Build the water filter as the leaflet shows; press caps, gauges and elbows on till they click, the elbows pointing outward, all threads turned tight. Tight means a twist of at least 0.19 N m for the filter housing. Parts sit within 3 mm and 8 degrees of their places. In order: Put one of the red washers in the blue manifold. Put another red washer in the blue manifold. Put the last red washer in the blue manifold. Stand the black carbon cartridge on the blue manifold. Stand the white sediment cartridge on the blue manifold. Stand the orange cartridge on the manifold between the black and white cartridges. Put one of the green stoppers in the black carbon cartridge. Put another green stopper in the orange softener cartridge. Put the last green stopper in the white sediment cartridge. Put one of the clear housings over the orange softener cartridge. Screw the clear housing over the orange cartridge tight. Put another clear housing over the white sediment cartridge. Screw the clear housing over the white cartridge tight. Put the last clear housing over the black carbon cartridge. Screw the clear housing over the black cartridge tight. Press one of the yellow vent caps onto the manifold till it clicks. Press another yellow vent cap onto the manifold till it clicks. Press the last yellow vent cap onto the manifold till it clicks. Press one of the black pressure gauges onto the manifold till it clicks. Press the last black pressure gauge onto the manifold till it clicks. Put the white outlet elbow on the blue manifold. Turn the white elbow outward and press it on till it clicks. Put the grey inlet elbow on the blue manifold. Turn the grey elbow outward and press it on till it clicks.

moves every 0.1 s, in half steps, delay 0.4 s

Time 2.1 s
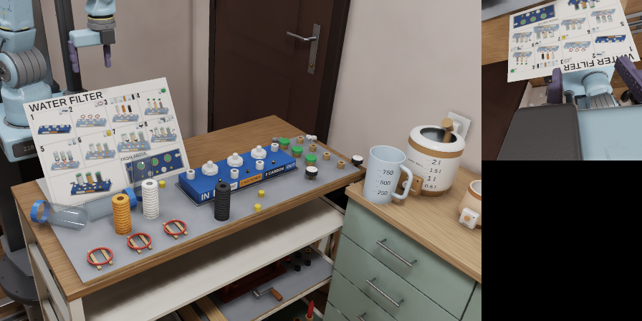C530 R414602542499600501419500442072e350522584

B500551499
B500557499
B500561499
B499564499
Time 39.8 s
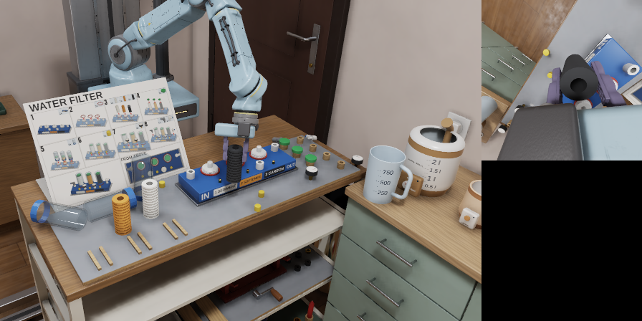C530 R507655525497591459400499506040e477560605

R542480612501488502500
R539490604500490500500
R535502595500492500500
R522518562
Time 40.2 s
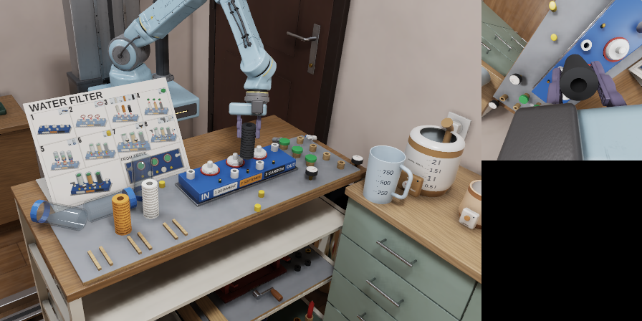C530 R517650550501591458400500497040e478553623

R512530528500498500500
R503524508
hold
R500500500
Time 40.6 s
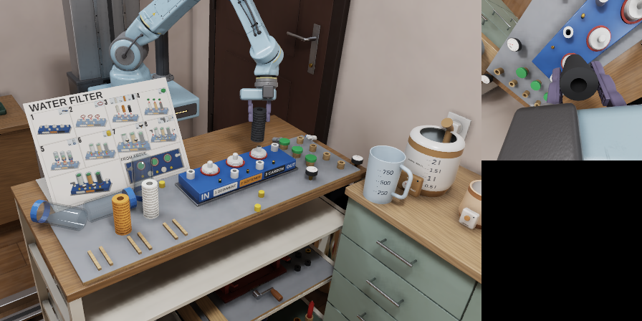C530 R524650569503591458400499491040e479551637

hold
hold
R500498500
hold
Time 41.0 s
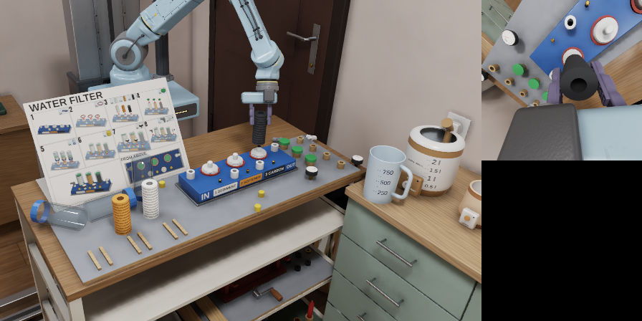C530 R524653570503591458400500491040e480553637

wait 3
R500502500
R501506497
R502510496
R504510495
R502510496
R501510497
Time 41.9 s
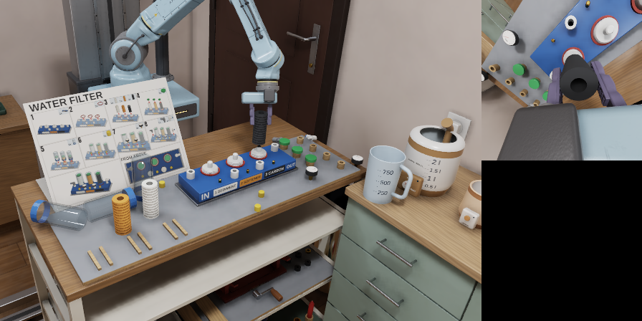C530 R524653570503591458400500491040e481553637

R500508500
R500508500
R500510500
R500510500
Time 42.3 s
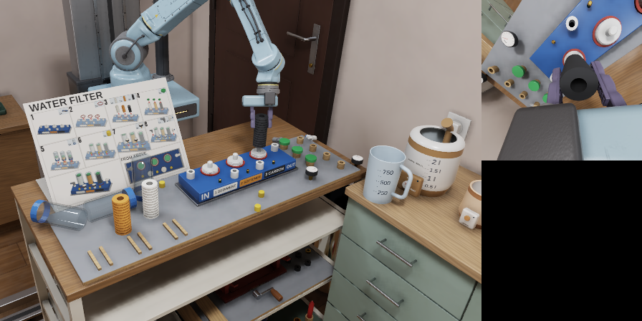C530 R525656569503591458400500491040e482555636

R501510502
R501510502
R500510500
R500510500
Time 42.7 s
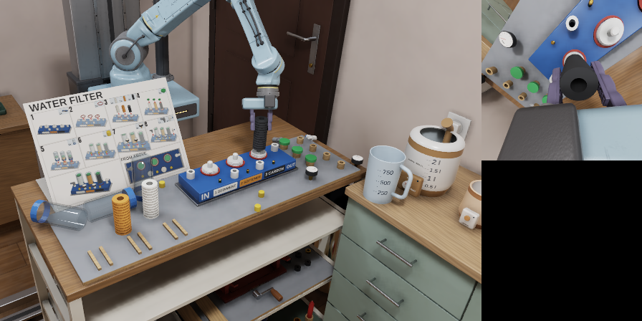C530 R525658569503591458400500491040e483556635

R500508500
R500506500
hold
hold
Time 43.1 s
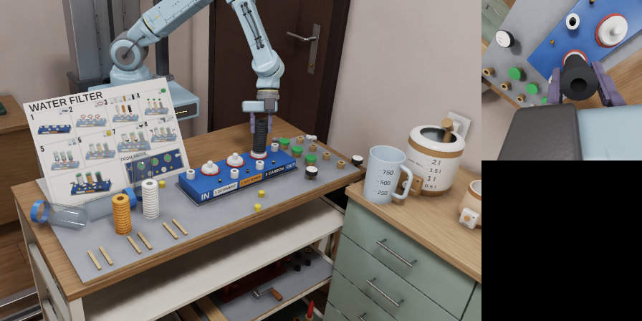C530 R525660569503591458400500491040e484557635

R500500500
hold
hold
hold
R500500500500500500512
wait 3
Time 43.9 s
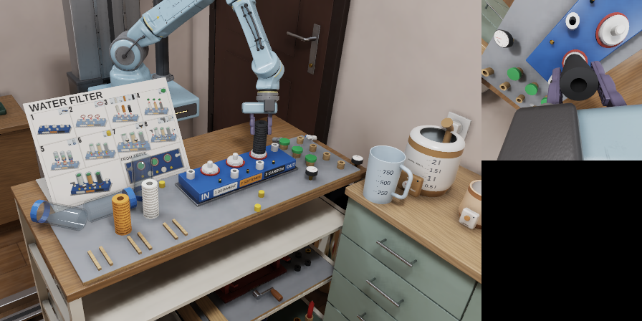C530 R525661569503591458400500491040e484558635

hold
R503500501
R504492502
R503468508
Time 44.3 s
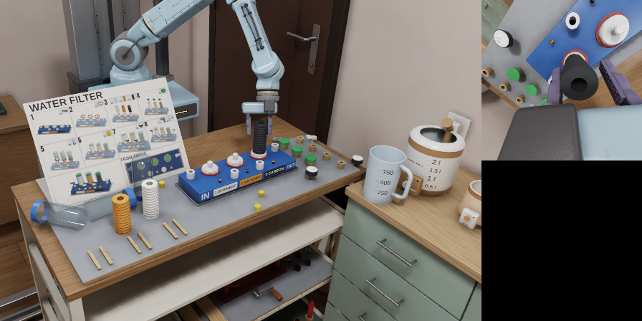C530 R525661569503591458400500491052e484558635

R494442509500500500503
R477424498
R457430476503500501500
R434464448506500501500
R415496424506500501500
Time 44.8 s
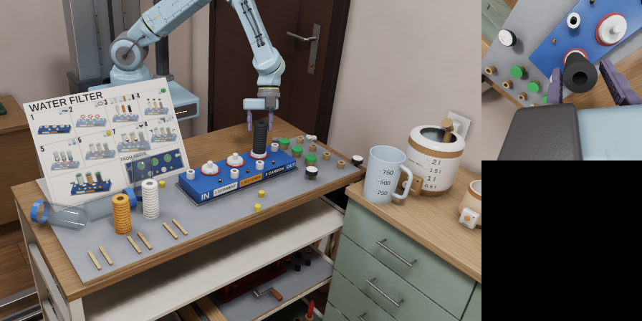C530 R525654570504591458400500491055e481554637

R411510415506500501500
R410512416508500502500
R410514416508498502500
R409514414508498502500
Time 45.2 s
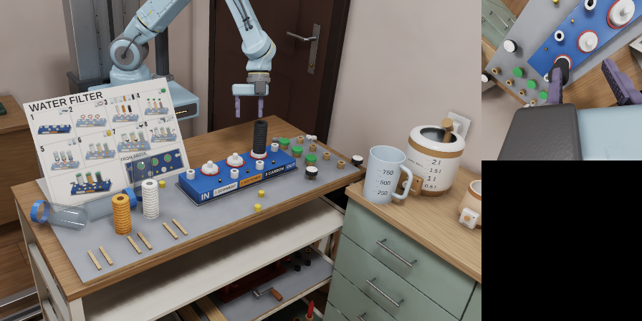C530 R512645560503592461400499491055e471545629

R410512416508500502500
R410512416508500502500
R411514415508500502500
R410514416508500502500
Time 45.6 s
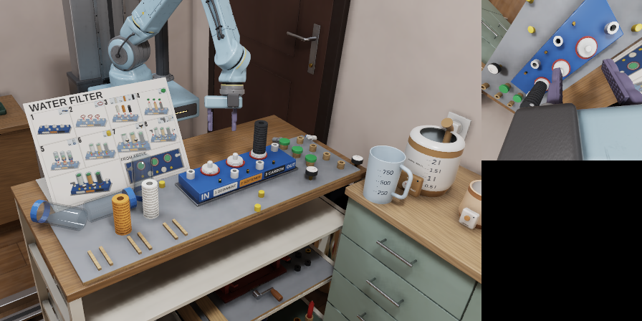C530 R492648542502594467401499490055e461544611

R411514418508500502500
R414516418508500502500
R419522422506500501500
R430530436504500499500
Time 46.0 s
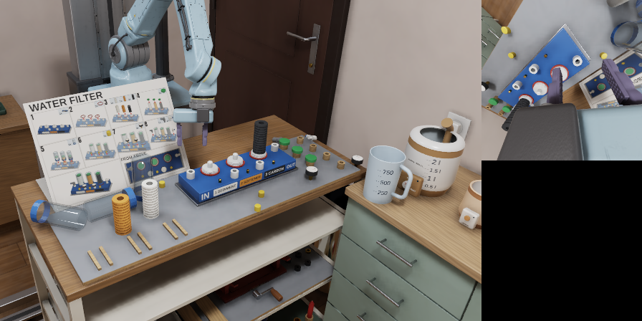C530 R472651524501596473401498489055e450546593

R455534458
R477532477
R493518493501500502500
hold
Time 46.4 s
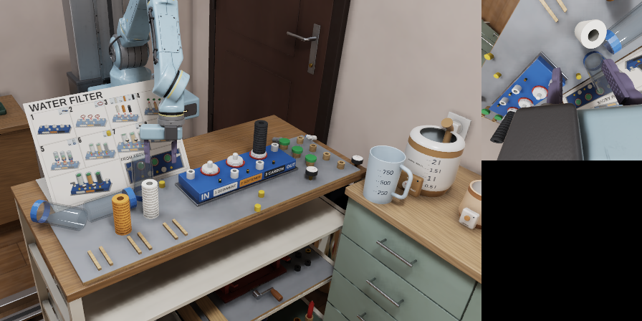C530 R455656508501598478401498489055e439552579

hold
hold
R500500500
hold
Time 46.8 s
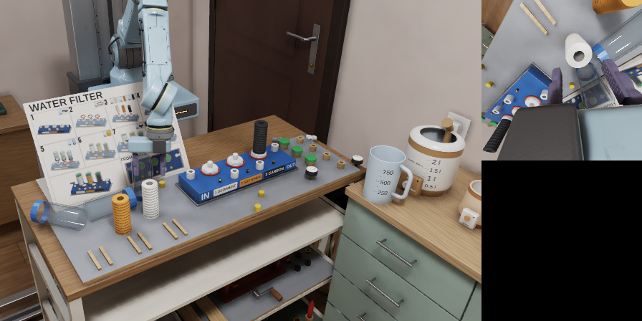C530 R452660505500598480401498489055e438555575

hold
R497518499
R495538496502502499500
R497552488
R499556481
R497548485
R494532487500500500460
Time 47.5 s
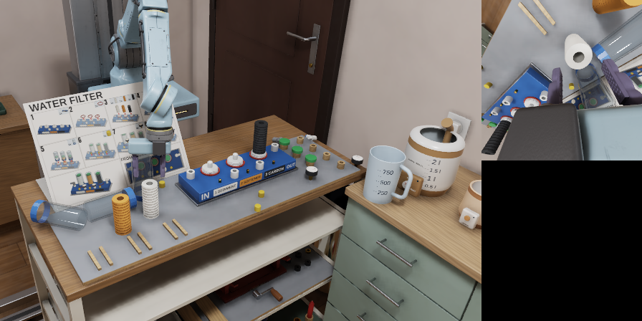C530 R452664505500598480401498490055e438557573

R496514493500500500460
R499506498500500500460
R500500500500500500460
R498500501500500500490
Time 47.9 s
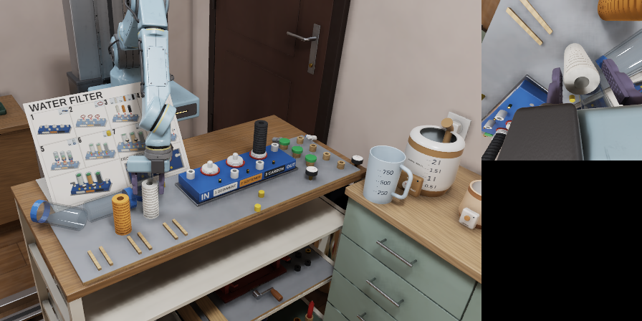C530 R451674502501598480401499490055e439565567

R500500500500500500490
R500496500500500500490
R502476503
R507454510500498500500
